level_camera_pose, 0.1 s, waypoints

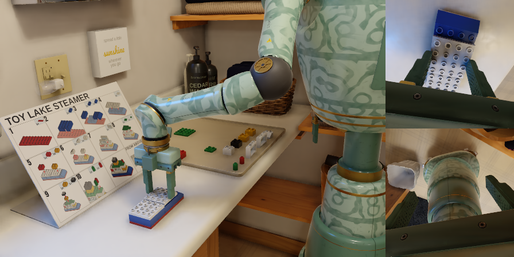R 476 508 1260, 0 100 0, 99 0 12, 110. L -106 474 861, 0 100 -1, 88 0 -47, 56. Base. Camera 522, -2 34 94, 100 5 0
R619627565500600500599500512110 L474618465500600499588500453056 B500500500

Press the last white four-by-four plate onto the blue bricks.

L474621465499600496588500453047
